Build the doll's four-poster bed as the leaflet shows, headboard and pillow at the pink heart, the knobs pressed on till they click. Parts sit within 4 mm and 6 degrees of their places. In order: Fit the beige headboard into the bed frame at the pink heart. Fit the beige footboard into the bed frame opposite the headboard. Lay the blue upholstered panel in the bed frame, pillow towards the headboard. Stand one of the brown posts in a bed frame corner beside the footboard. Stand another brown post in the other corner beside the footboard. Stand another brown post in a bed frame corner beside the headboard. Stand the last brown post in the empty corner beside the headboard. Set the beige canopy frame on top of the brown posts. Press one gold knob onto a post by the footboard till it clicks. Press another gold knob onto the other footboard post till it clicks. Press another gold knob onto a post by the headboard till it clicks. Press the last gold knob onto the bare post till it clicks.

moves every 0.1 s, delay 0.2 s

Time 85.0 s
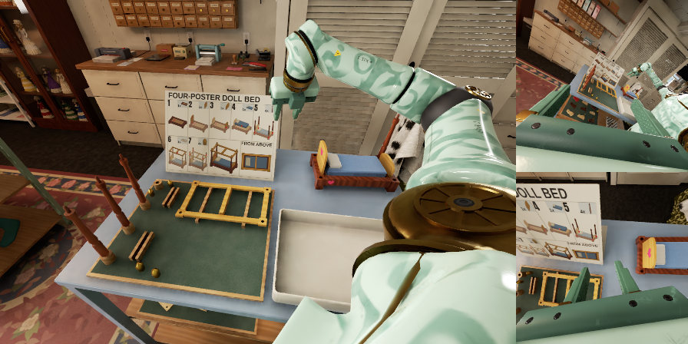C540 R519572394492590544598499520045e586542336 L381545202521514597593465485110e421586130 E452540

R447499486499487500500e464506516
R447500485499487500500
R447500485499487501500
R448499486500488501500
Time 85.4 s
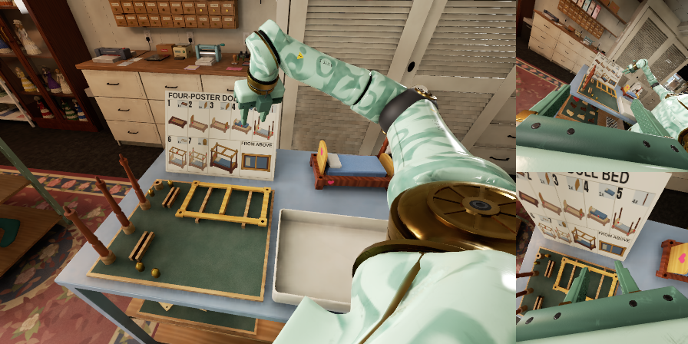C540 R498572389485590541593499536045e571545344 L381545202521514597593465485110e421586130 E452540

R448499486500488500500
R447499485500487500500
R447499485500487500500e460496503
R448499485499487500500e459492501
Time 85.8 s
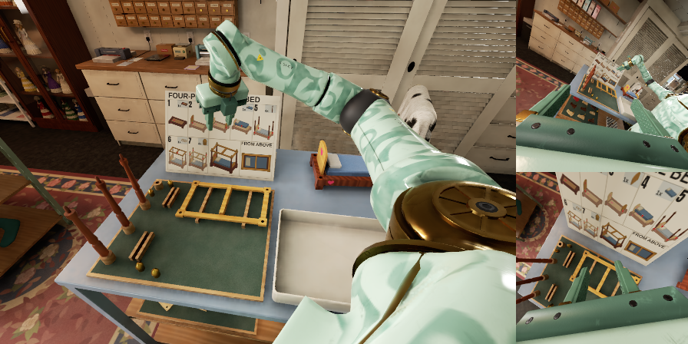C540 R472572382477591536583500555045e554547348 L381545202521514597593465485110e421586130 E452540

R448498485499487500500
R448499485500488500500
R448499486500488500500
R448499486500489501500e456492490
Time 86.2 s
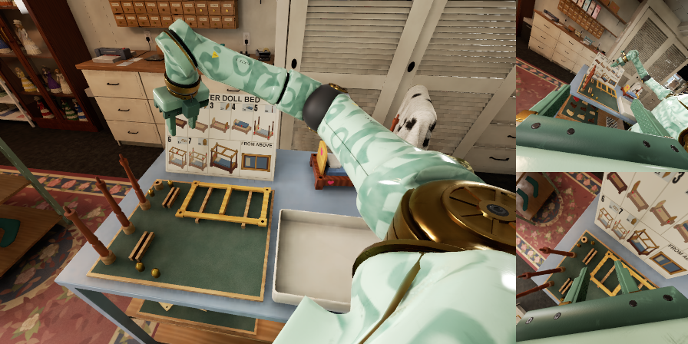C540 R449572376471591529571500570045e535545349 L381545202521514597593465485110e421586130 E452540

R448499486500492501500e456490486
R450500486500494501500
R453504487
R461508490501499501500
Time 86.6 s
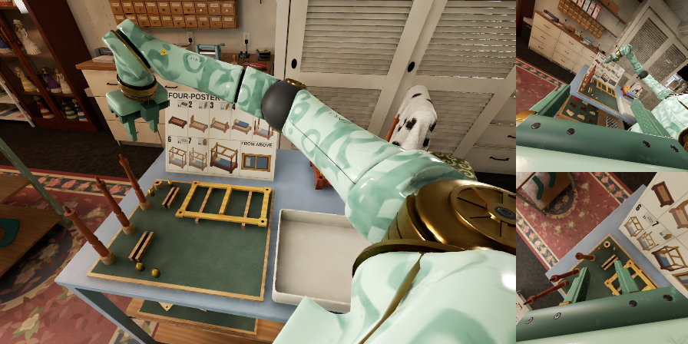C540 R426572370468592524560500580045e515542344 L381545202521514597593465485110e421586130 E452540

R474511494
R488511498
R497506500
hold
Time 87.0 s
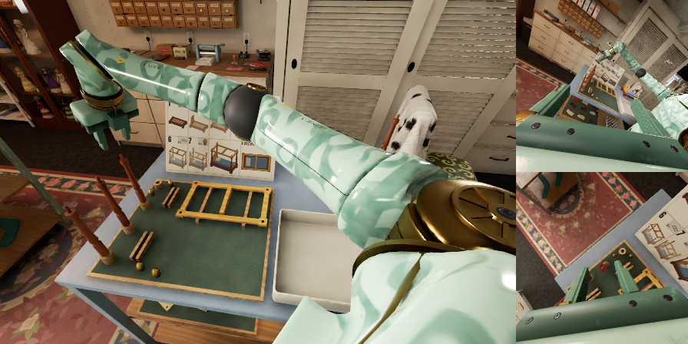C540 R411576366467591524558500581045e499541336 L381545202521514597593465485110e421586131 E452540

R500500500500500500500
R500500500
hold
R501499500
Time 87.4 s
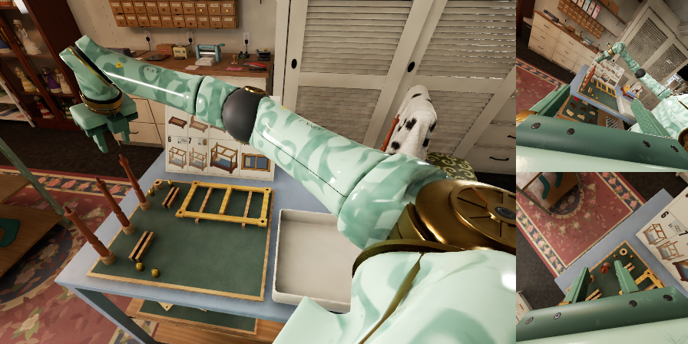C540 R411577366467591524559500581045e498542335 L381545202521514597593465485110e421586131 E452540

hold
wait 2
R500507500
R500514500
R500521499
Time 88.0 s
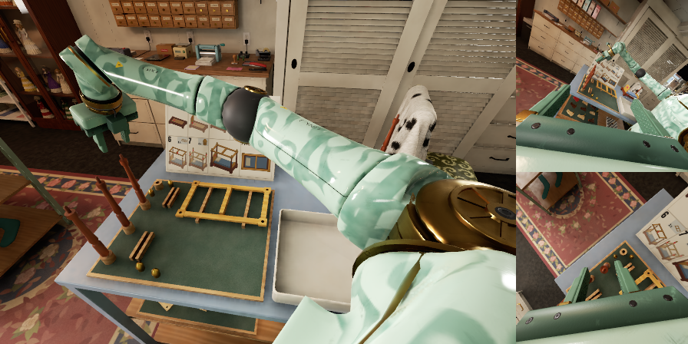C540 R411577366467591524559500581045e498542335 L381545202521514597593465485110e421586130 E452540

R501523499500499500500e503509503
R501522500
R501518501
R500514500
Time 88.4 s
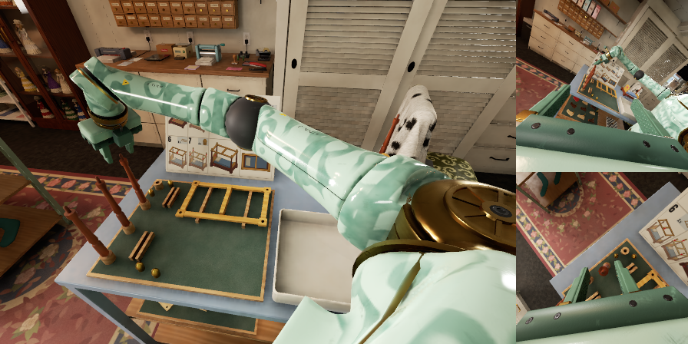C540 R411586366467591524558500582045e498546336 L381545202521514597593465485110e421586130 E452540

R500511500
R501506500
R501501500
hold
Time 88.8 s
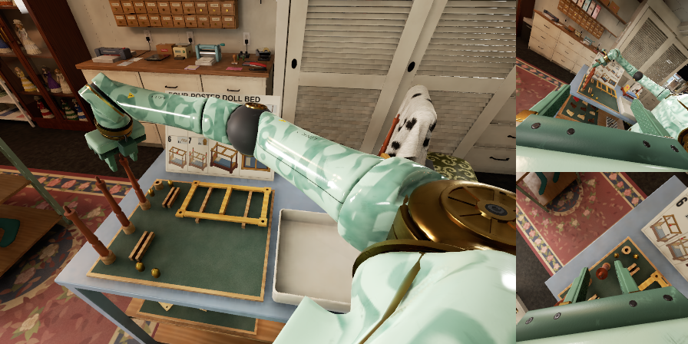C540 R411593366467591524558500582045e499549336 L381545202521514597593465485110e421586130 E452540

hold
R500499499500500500460
R500499499500500500460
R500499500500500500469
hold
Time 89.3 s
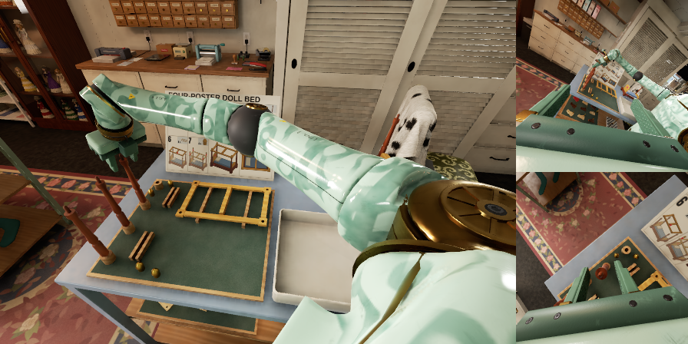C540 R411593366467591524558500582031e499549336 L381545202521514597593465485110e421586130 E452540

R501495500
R501487500
R503478500
R506473500
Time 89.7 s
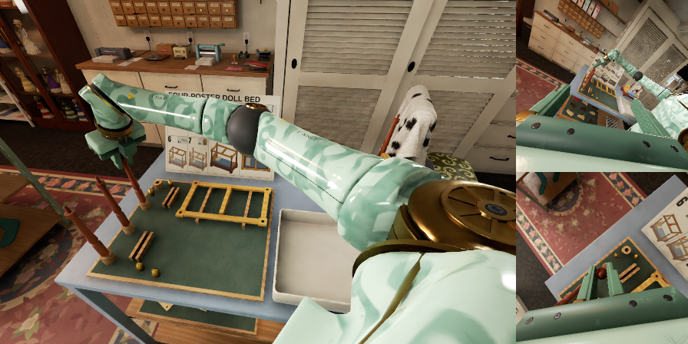C540 R411592366467591524558500582017e499549336 L381545202521514597593465485110e421586130 E452540

R518473501
R536479503500501500500
R549486506499503500500
R555492506499505499500
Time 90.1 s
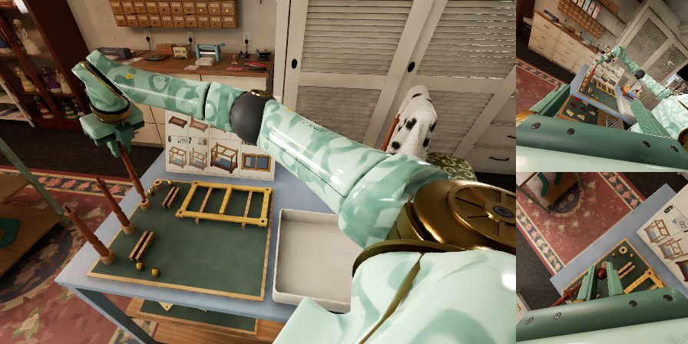C540 R415581366467591524558500581017e503543338 L381545202521514597593465485110e421586131 E452540

R557496506499508499500
R558498506499511499500
R558498507499512500500
R558497507499514500500
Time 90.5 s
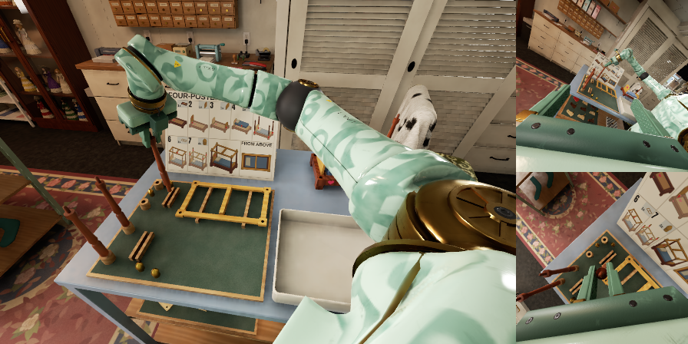C540 R437577368468591527564500577017e524543347 L381545202521514597593465485110e421586130 E452540

R557497506499515499500
R557497506499515499500
R558497507500514499500
R559497507500514499500
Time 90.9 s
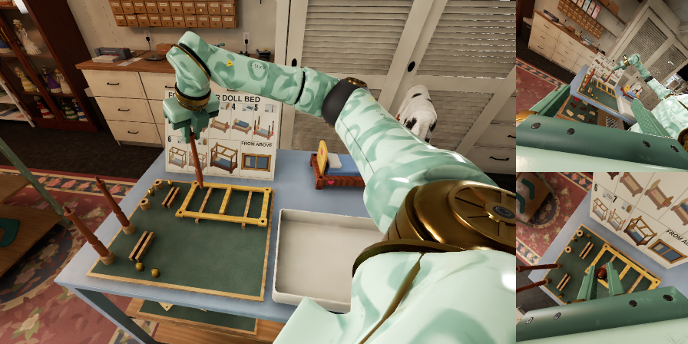C540 R458576371473591531576501565017e546542349 L381545202521514597593465485110e421586130 E452540

R558497507499515500500
R558497506499515500500
R558497506499515499500
R558497507500515499500
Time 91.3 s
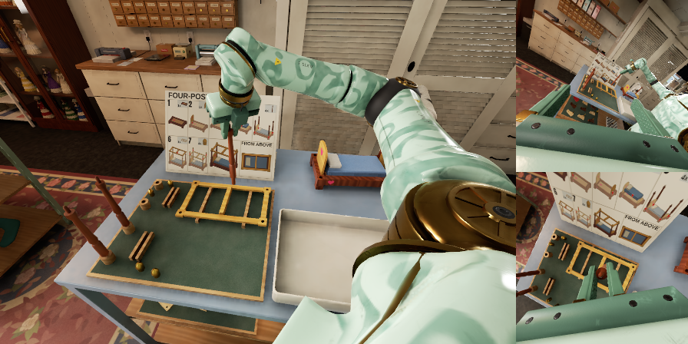C540 R486574374481591537590501545017e566542346 L381545202521514597593465485110e421586130 E452540

R558496507500515500500
R558496506500515500500
R558497506500515499500
R558497506499515499500
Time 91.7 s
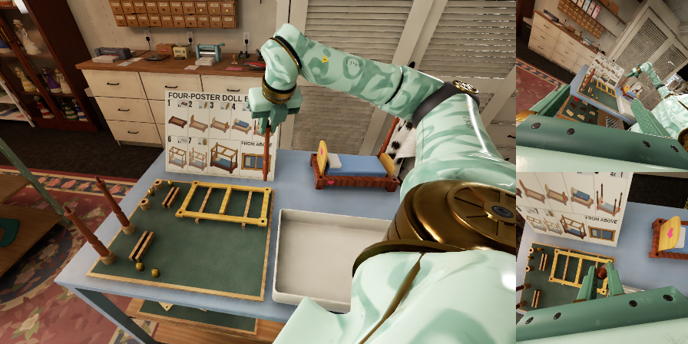C540 R511573377490591540597501524017e584540337 L381545202521514597593465485110e421586130 E452540

R558497506499515500500
R558497506500515500500
R558497505500514499500
R558496505500514499500e522501472
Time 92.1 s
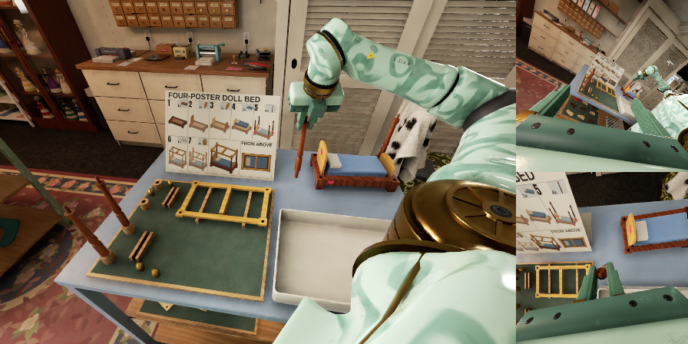C540 R536572379499592540600501502017e599539325 L381545202521514597593465485110e421586130 E452540

R557496505500515500500
R557497506500515500500
R557497506500514499500
R557496505500514499500
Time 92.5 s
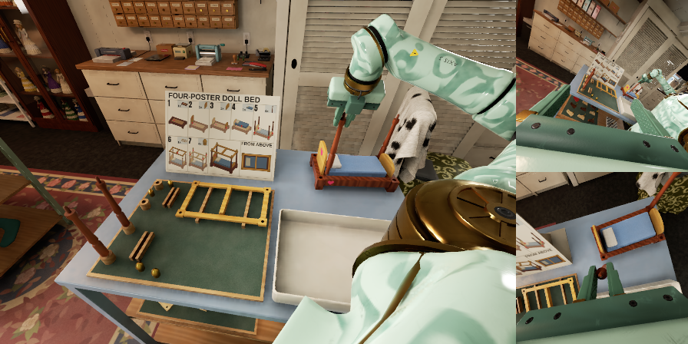C540 R561570381507592540598501480017e608539313 L381545202521514597593465485110e421586131 E452540

R557496504500515500500
R557497505500514500500e506501487
R557498505500512499500
R556501505500510499500
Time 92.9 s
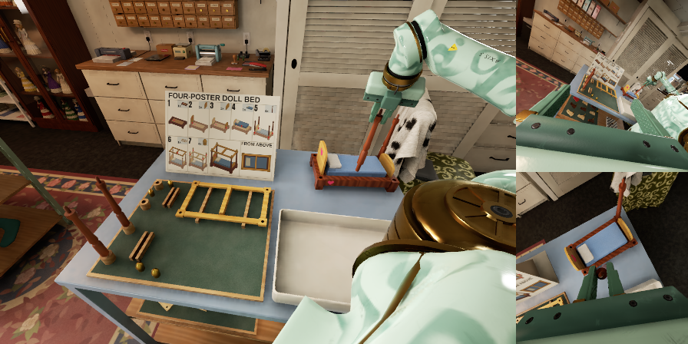C540 R586569383516592537591501460017e613537304 L381545202521514597593465485110e421586131 E452540

R552508505501507499500
R545519505501504499500
R533524504
R516522502e501513498
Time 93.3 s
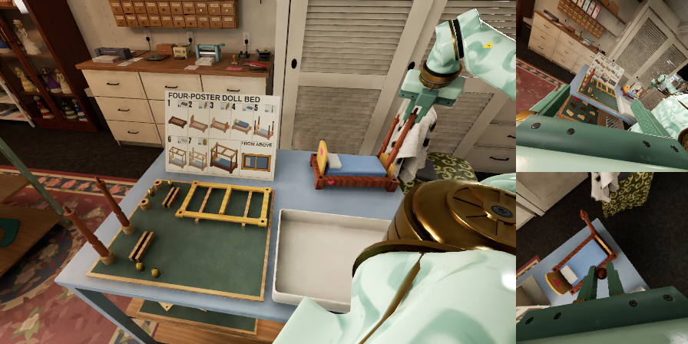C540 R610570385521592534584500446017e615538299 L381545202521514597593465485110e421586130 E452540

R504515501500500500500
R500507500
hold
hold
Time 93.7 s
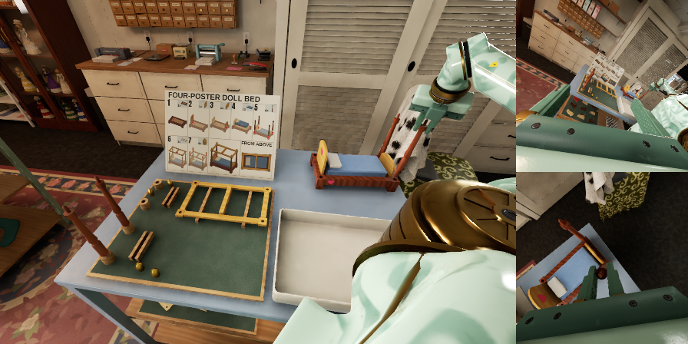C540 R619578386522591534583500445017e616542297 L381544202521514597593465485110e421586130 E452540

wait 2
R501500500
R503501500
R504503500
R502504500
